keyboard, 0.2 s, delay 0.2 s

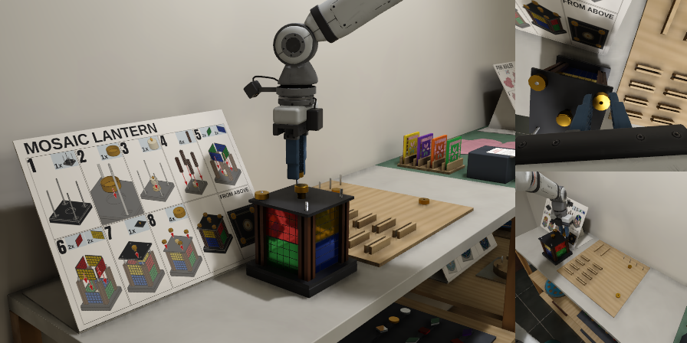R 65 252 1004, 0 100 0, 39 0 92, 24. Camera 423, -1 24 97, 100 2 0

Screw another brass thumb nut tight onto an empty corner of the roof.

> f1 x11
